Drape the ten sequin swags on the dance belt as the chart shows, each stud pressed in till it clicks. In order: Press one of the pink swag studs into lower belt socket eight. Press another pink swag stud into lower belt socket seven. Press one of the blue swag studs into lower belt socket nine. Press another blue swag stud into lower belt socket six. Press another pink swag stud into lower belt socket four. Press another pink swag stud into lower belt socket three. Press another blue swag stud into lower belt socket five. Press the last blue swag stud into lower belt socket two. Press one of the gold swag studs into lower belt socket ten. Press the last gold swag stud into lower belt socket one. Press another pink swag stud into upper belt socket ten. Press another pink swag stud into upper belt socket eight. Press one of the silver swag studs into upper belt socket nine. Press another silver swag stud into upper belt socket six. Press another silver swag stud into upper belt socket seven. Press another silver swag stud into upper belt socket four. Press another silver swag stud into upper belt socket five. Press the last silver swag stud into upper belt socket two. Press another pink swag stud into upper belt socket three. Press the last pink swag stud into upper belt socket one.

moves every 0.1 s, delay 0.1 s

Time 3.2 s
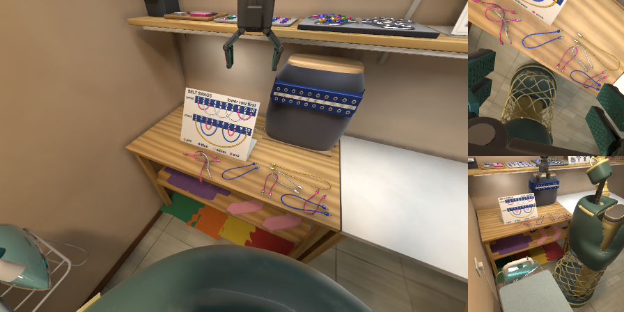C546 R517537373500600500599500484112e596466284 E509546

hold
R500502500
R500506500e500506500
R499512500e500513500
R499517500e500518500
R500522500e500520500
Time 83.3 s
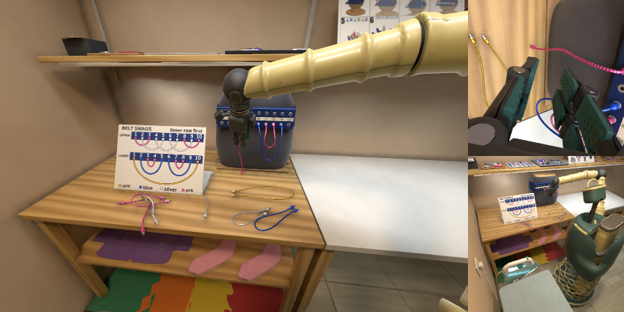C528 R511559392507584555527446580030e613489309 E491528

R498525489502465475500e502503503
R500527494503466474500e499503506
R500531499504467474500e496503508
R500537504506468473500e491503510
R501540508507469471500e485502513
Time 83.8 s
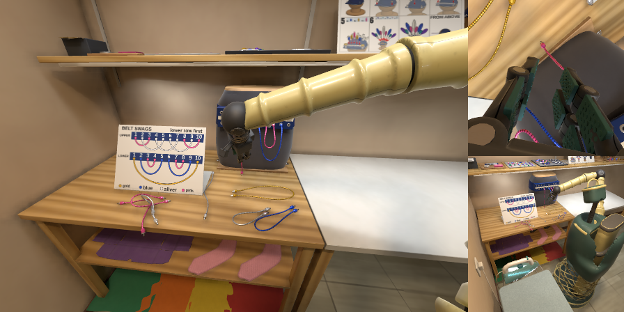C528 R511575389508576564448448568030e613491311 E491528

R502542512508470470500e479502515
R502543515508472470500e474502518
R502542518508476471500e471504521
R502538522508481475500e470506522
R503530526506488483500e477510520
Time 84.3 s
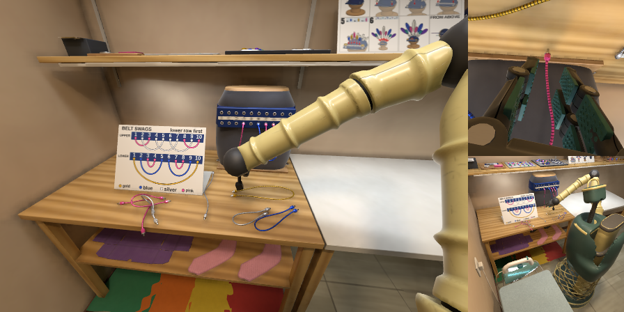C528 R512598397510560579403487522030e601493321 E491528

R504522529504493490500e486512518
R504515527503497495500e492511514
R502509520502499498500e495509510
R501504511
hold
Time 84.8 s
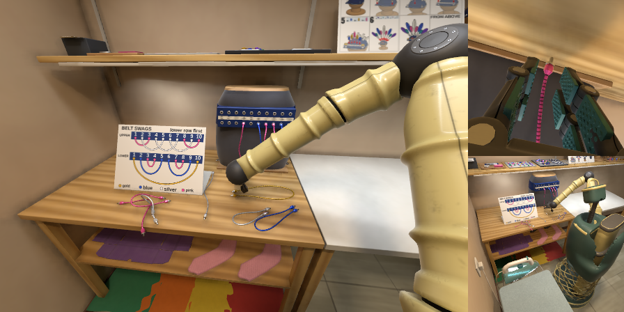C528 R514608410510554583401501512030e593498329 E491528

hold
hold
hold
hold
R500501505500500502500
R500502510500499503500
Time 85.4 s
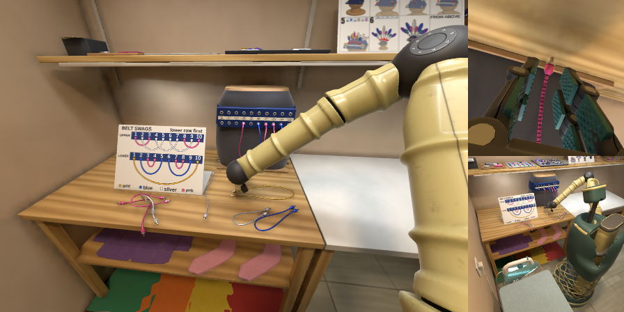C528 R514608410510554584401500512030e593498330 E491528

R501503513500499503500
R501502513500500503500
R501500512
R501499510
hold
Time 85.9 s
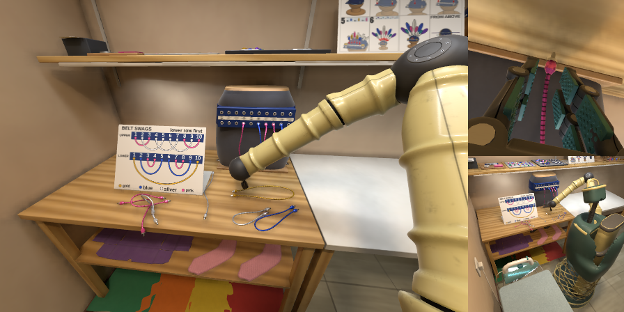C528 R515609417507554584401495511030e595501331 E491528

hold
R499500500500500500470
hold
hold
R500499500
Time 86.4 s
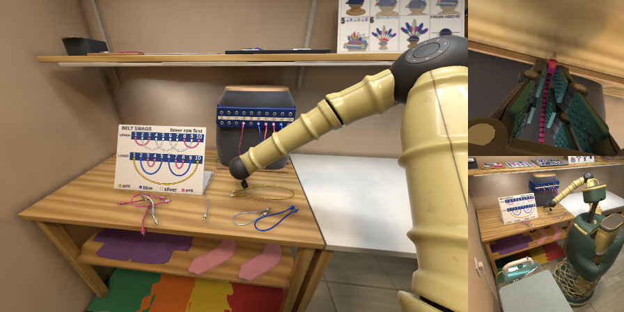C528 R514609418507555583401495511012e595501332 E491528

hold
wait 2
R499496492e505499497
R498491484500501502500
R496480475498506509500
R494471471496512516500
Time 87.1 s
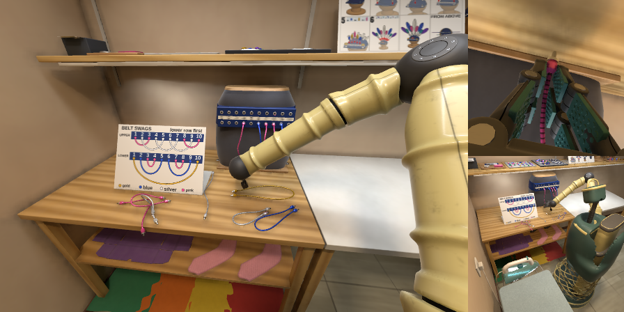C528 R514607414507554584401494512012e597500330 E491528

R494467478494518523500e521495485
R494468490493523529500e524503491
R495470498494526531500e519505495
R495471500495527531500e515505497
R495473500496528530500e511505499
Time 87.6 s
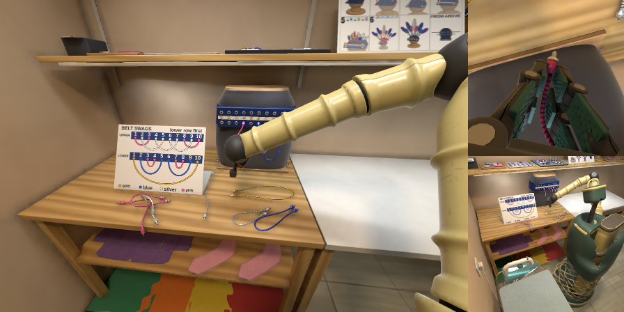C528 R511590405508566575424455547012e606499323 E491528

R496476500496528529500
R496478501497529529500
R496478501499530528500e503502500
R496479500500530527500e502502501
R496481500500531527500e501501500
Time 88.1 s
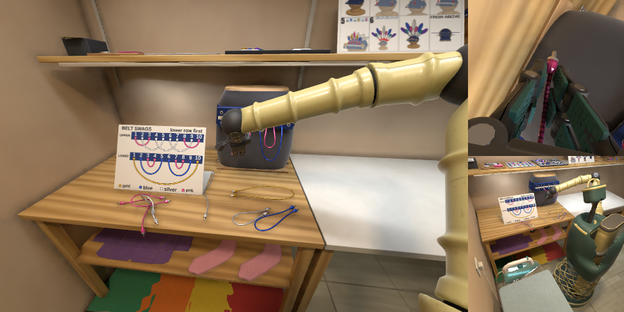C528 R509577406507574567492433574012e611501323 E491528

R496482500500531527500e499499499
R496482500500531526500e499498499
R497483500501531526500e499498499
R497483501502532526500e498498499
R497483500501532525500e497497498
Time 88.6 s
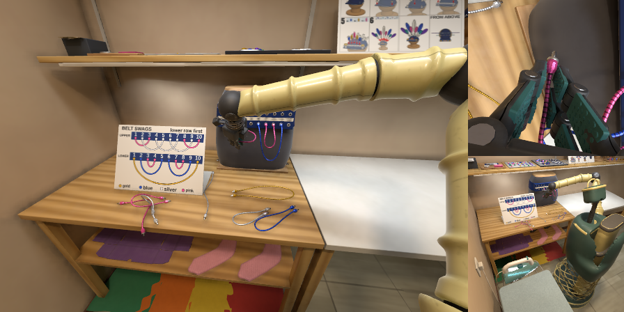C528 R507567406507577563565449556012e611500322 E491528

R497483500501532525500e497496498
R497483501501532525500e497496498
R497485504501530523500e496497499
R499489513501523518500e495500503
R501493522501515512500e495502506
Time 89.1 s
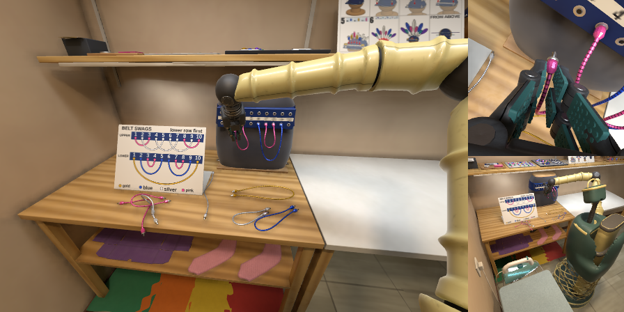C528 R506558407507579560599489502012e609498322 E491528

R502497523501507506500e495504507
R501499518e496504506
R501499510e497502503
Re499501501
R500500499500500500500
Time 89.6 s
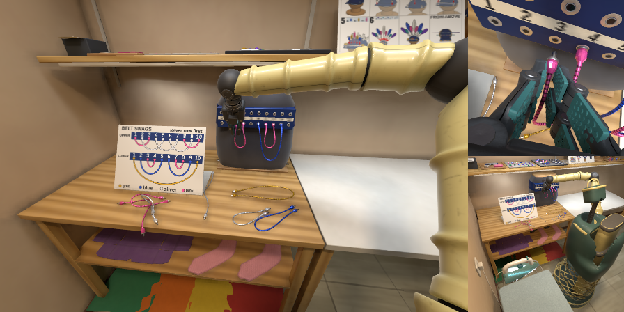C528 R507556417507580560599500488012e607500324 E491528

hold
R499500500
hold
R499499500
R498497502500501500500
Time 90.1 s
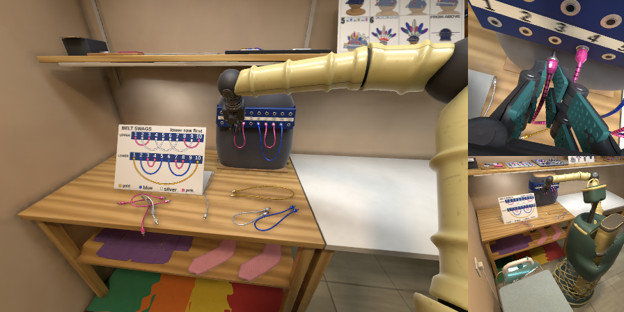C528 R507556417507580560599500488012e607500324 E491528

R497496505
R497497506499501499500
R499499505
hold
hold
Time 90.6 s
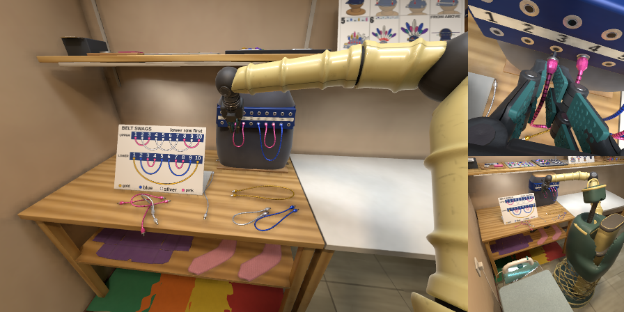C528 R506555419508580559599499487012e604499325 E491528

R500499500
hold
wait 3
R500500502
R501500503
R501500504
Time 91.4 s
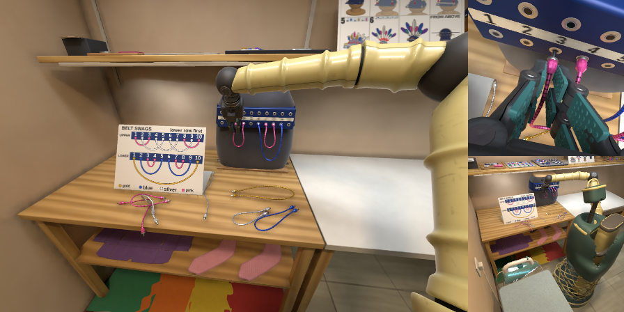C528 R506555419508580559599499487012e604499325 E491528

R500500505
R500501505
R500501506
R501501507
R501501508
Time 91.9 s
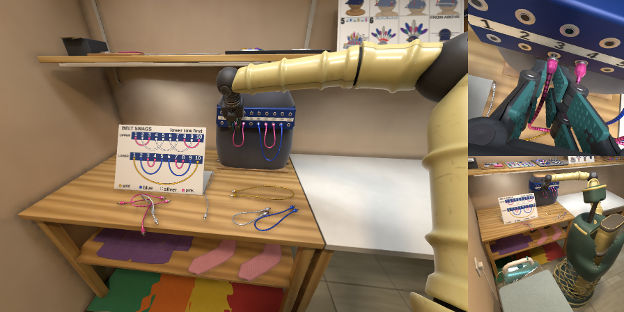C528 R506555421508580559599499487012e604500326 E491528

hold
hold
R500500502501500500510
R500500500e502502501
hold
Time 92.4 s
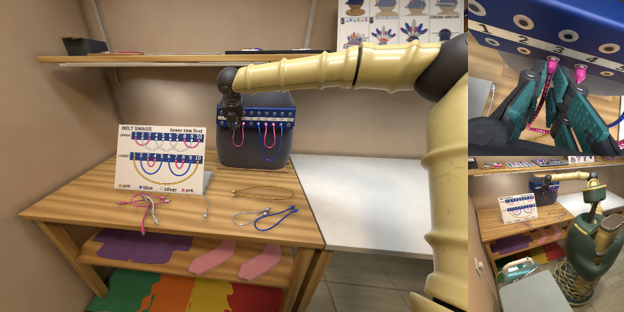C528 R506555422508580559599500487012e604500326 E491528

hold
R499499499
hold
hold
hold
R499493495
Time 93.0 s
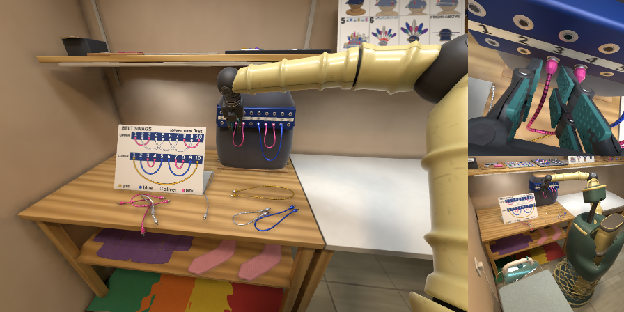C528 R506555422508580560599500487022e604500326 E491528

R499485487499501501500
R498479471498503502500e506490487
R498479457496505504512e510489483
R501489447494509507500e514490481
R505504441491513509500e519495483
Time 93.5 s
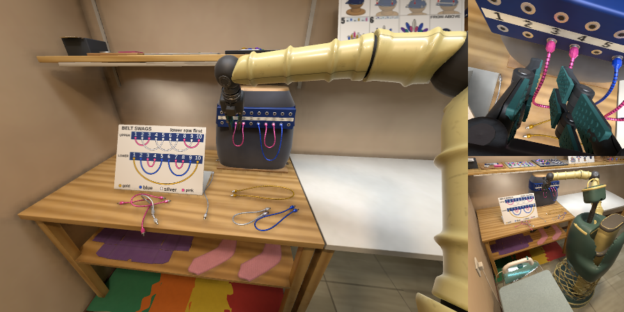C528 R506547410508582557598503483022e607496321 E491528

R513520445489516510500e525502486
R522532453488517510500e530510489
R528540461489516510500e533516491
R530544466489516509500e535520493
R531546467488517507500e534522494
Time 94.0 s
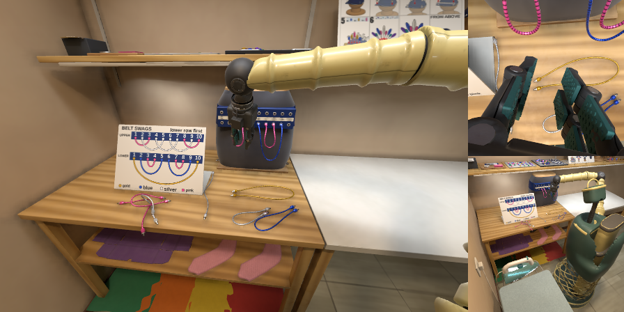C528 R514559383505591540588515455034e621498313 E491528

R531546468488517506500e533524493
R532546468489517506500e533525492
R532546468489517506500e533526491
R531546468488517505500e531527490
R530545469488517504500e530529490
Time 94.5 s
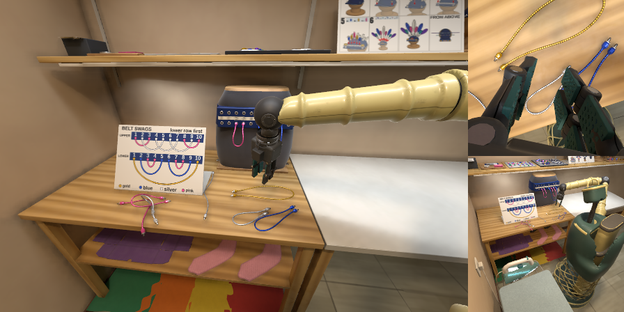C528 R531584365502598520567514427034e640512308 E491528

R529543470489516503500e528529490
R527539472490515502500e526527489
R520529479493511501500e519521491
R512518487495507500500e511513495
R505508494
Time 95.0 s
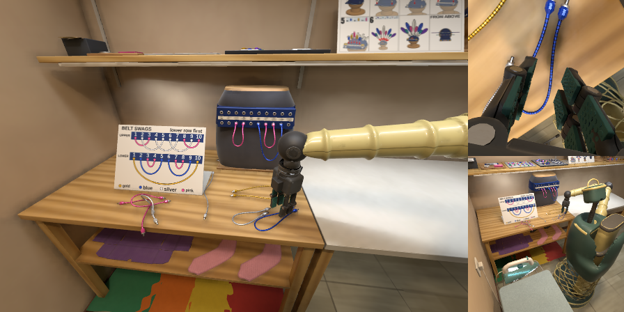C528 R546606349499600502543502410034e655526302 E491528

hold
hold
hold
R500508500
R501516501
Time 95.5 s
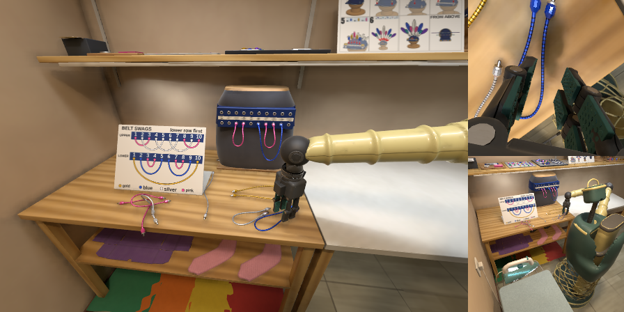C528 R547608348500600500541500409034e656528302 E491528

R501519501500499500500
R500518501
R500512504e499505505
R502506509e499505504
R505502513e500504502
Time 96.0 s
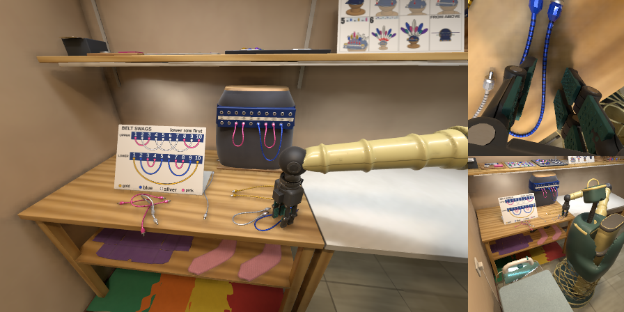C528 R548617350500600500541500409034e655530304 E491528

R508500514500500500488e502504500
R513500512e507507495
R517500510e510510492
R516500507e509510492
R513501506e507507493
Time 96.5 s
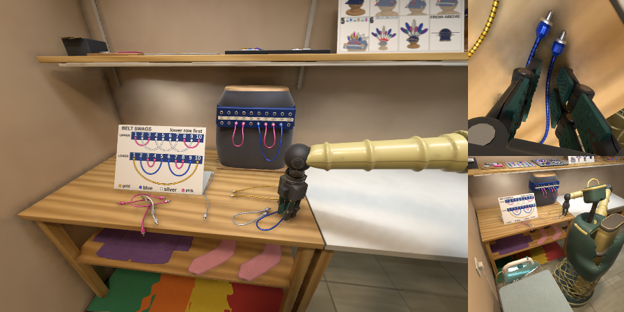C528 R555618356499600499541500409022e658534303 E491528

R507501503e503504497
Re501501499
hold
R499499500
hold
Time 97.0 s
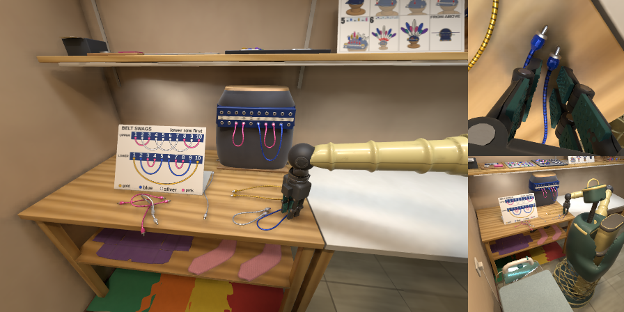C528 R557618357500600500541500409022e660536301 E491528

hold
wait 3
R500500500
R501501500500500499478
hold
R499500500500500500500
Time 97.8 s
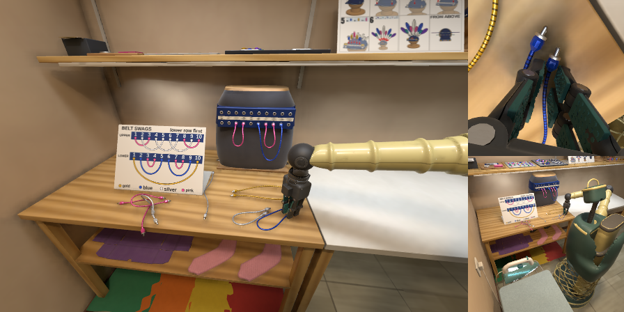C528 R558618357501600500541499409012e660535301 E491528

hold
hold
hold
R500491500501500500500
R500481500502499500500
R500471500503499500500e503495491
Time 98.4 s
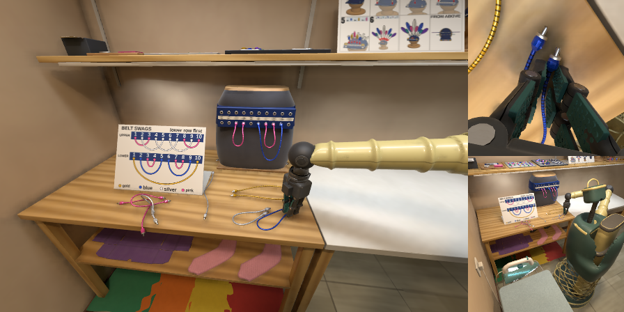C528 R558615357500600501542501409012e660535300 E491528

R499465500504499499500e502493491
R499463500504498499500e501490491
R497461501504498499500e499488492
R495456504505497499500e497484492
R493451506506496499500e494481493
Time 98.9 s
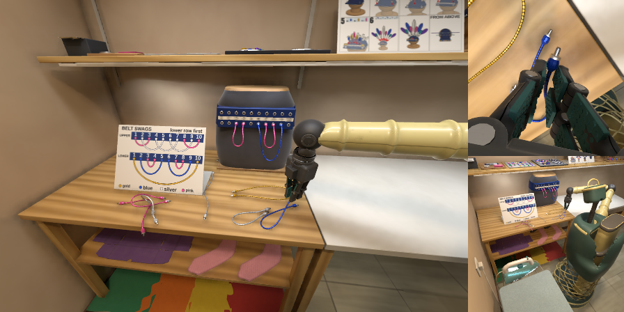C528 R557595358501600509545507411012e661531295 E491528

R491445508507496499500e491477494
R489441509507495498500e488475495
R488439510508494498500e486474495
R488440509508495498500e486474495
R488439509508495498500e485473495
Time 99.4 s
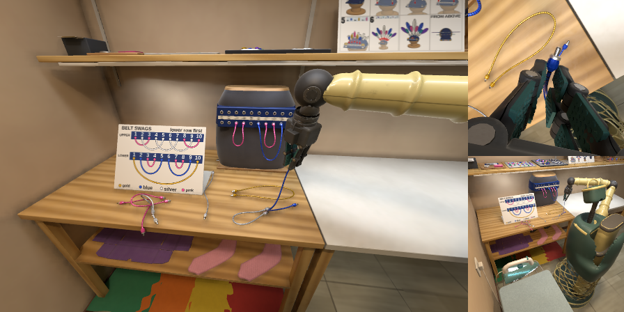C528 R552563363502597522553518417012e656518292 E491528

R487439510508494498500e483474496
R487440511508494498500e482475496
R486442513508495497500e480474498
R477449520508495497500e472472506
R467461529506494497500e464473514
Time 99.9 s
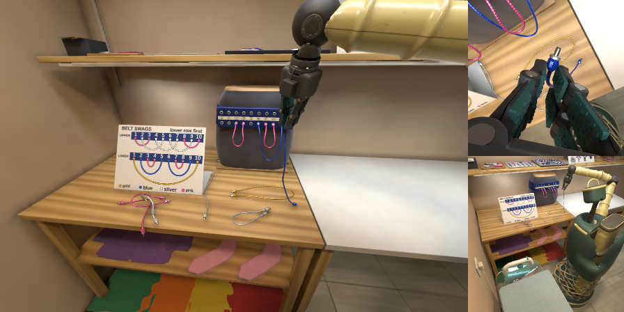C528 R545531369503593537562527427012e646504290 E491528

R459482538504493497500e459478524
R457501541502492496500e459485530
R461523537501487494500e467495532
R469541530502481492500e480507530
R483554517502476490500e496516524
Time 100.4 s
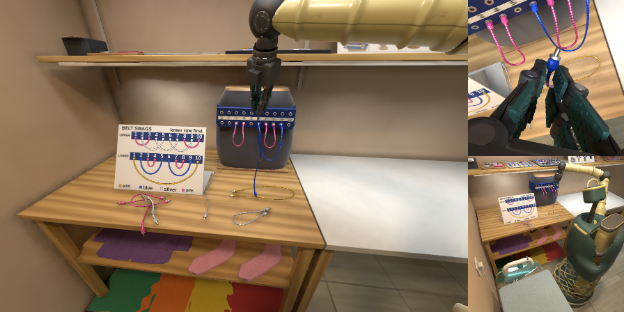C528 R525529388504591541577523441012e626493303 E491528

R494559505501472488500e507520518
R498551494501469486500e512519511
R499537492501470486500e509515507
R501521516501481490500e500512512
R504510544500493496500e491510519
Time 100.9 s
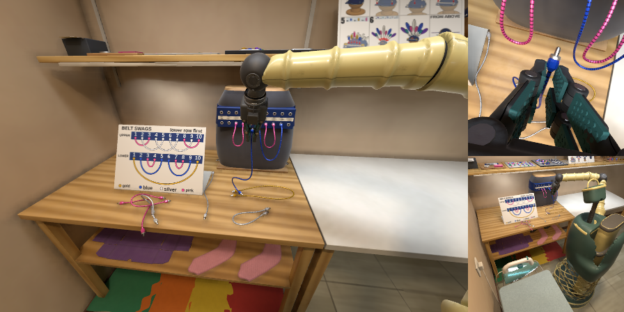C528 R521554390503589546599502489012e627502312 E491528

R504507552e489509519
R504505542e490508515
R504503529e493506511
R502503521
R501503511
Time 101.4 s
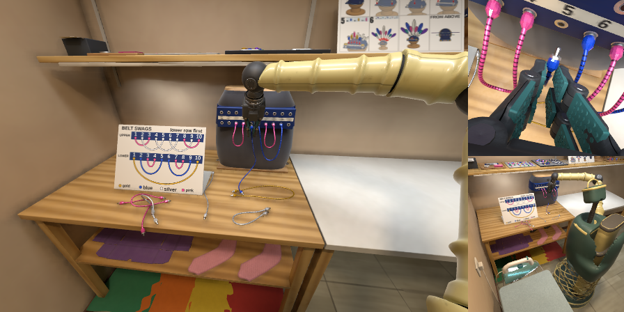C528 R524557412504589545600500492012e622506320 E491528

hold
hold
hold
hold
hold
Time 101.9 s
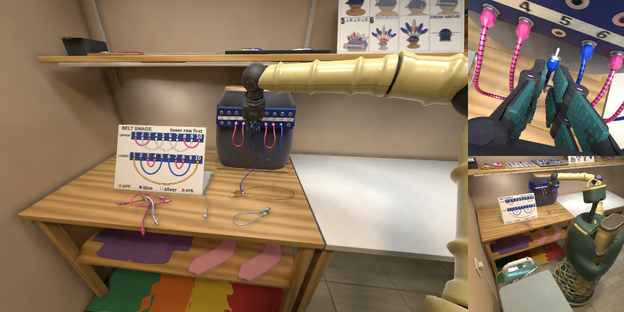C528 R524557414504589546600500491012e621507321 E491528

R499499500
hold
hold
hold
hold
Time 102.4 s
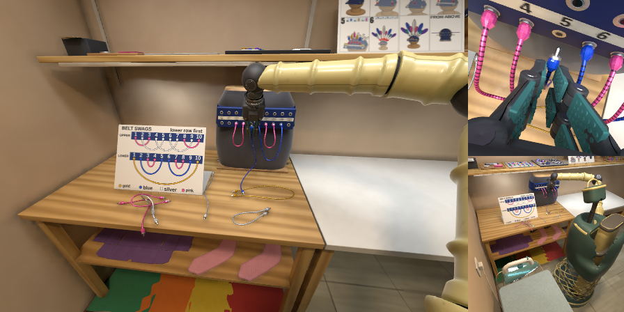C528 R524557414504589545600500491012e621507321 E491528

hold
hold
hold
hold
hold
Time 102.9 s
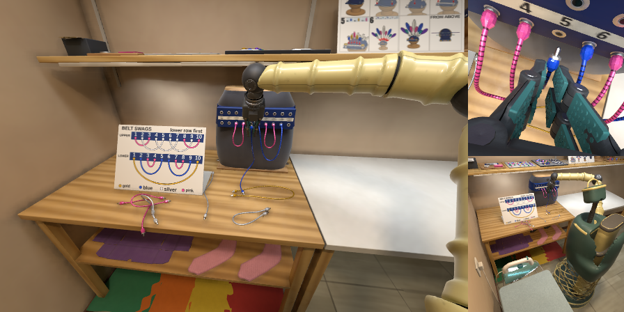C528 R524557414504589545600500491012e621507321 E491528

hold
hold
hold
hold
hold
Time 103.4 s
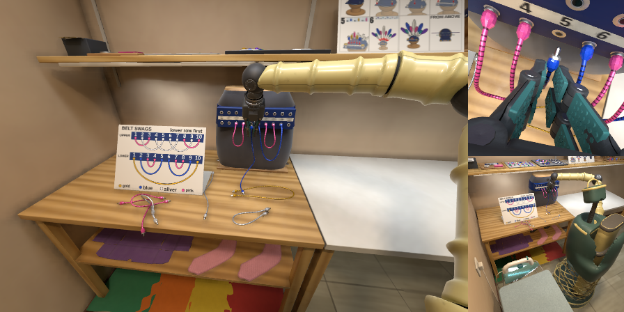C528 R524557414504589545600500491012e621507321 E491528

hold
hold
hold
R500500500500500500507
R498499504
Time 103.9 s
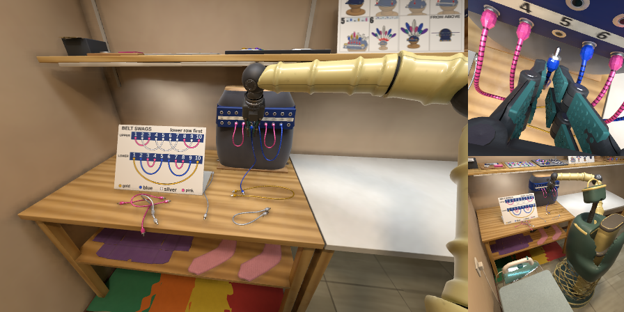C528 R524557414504589545600500491012e621507321 E491528

R497497508
R498498508
R500499506500499500500
hold
R500499501
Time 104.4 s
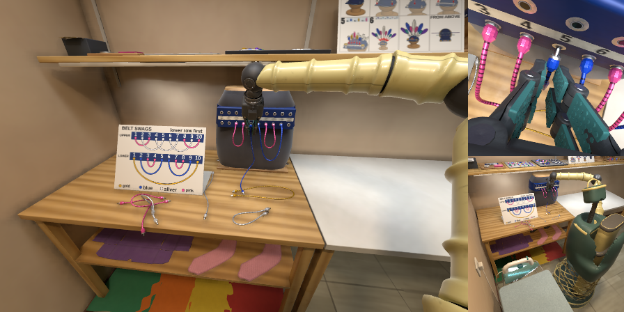C528 R523557417503589545600500492012e619507323 E491528

hold
hold
hold
hold
R500499501
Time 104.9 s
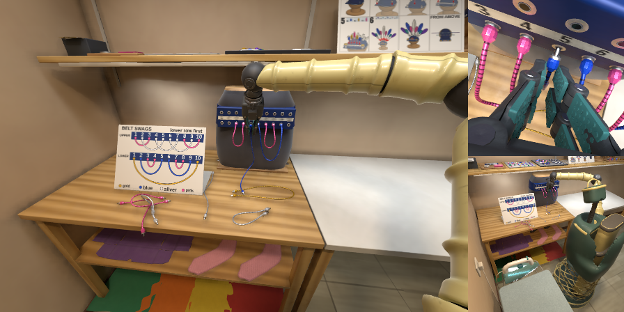C528 R523557418503589545600500492012e619507323 E491528

R500498502
R500496501
R500494500
R500493501
R499494501
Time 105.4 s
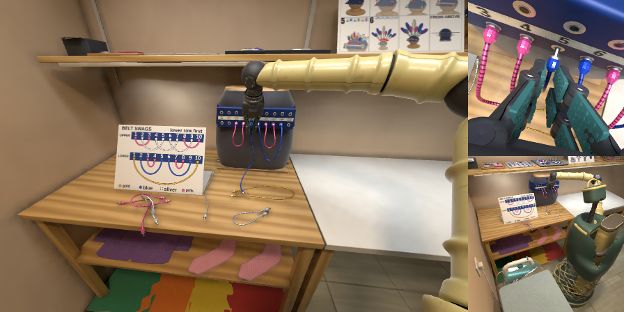C528 R523556417503589545600500492012e619506323 E491528

R499496501
hold
R500498501501500500490
hold
hold
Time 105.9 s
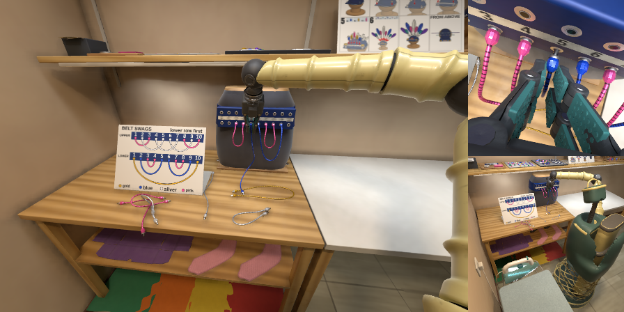C528 R523555417503589545600500492012e619506322 E491528

hold
hold
hold
hold
R499499501501502500500
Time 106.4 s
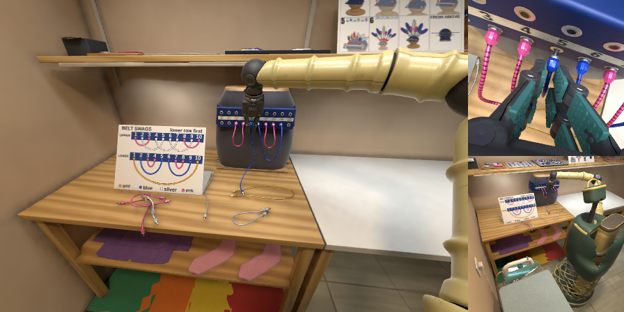C528 R523555417503589545600500492012e619506322 E491528

R498499502501503500500e497501503
R499499503
R500499504
R500500505
R500500506
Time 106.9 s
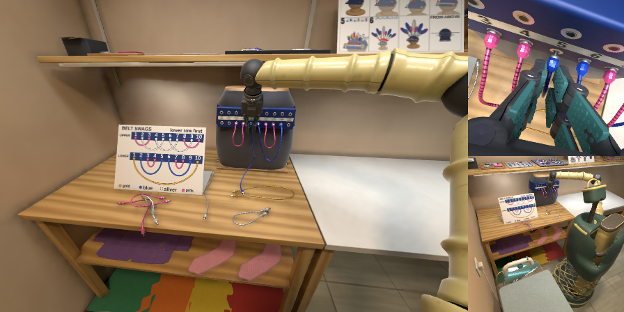C528 R523555418504589545599500490012e618506323 E491528

R500500507
R500500507
hold
R500500504
hold
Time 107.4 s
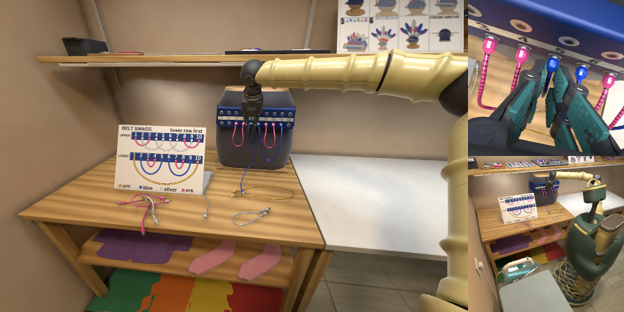C528 R523555420505589545599500490012e618506324 E491528

hold
R499500502501500500510
R499500501
hold
hold
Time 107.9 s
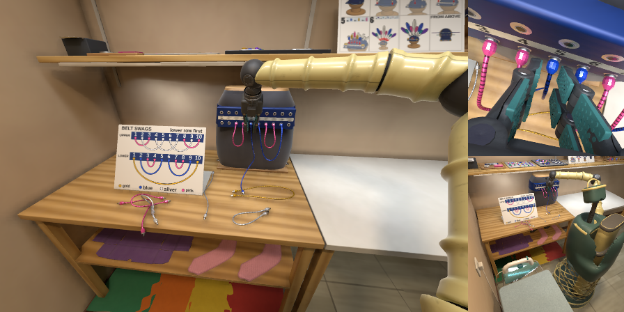C528 R523555420504589545599500490022e617506323 E491528

R500499499
hold
hold
hold
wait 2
R499493495
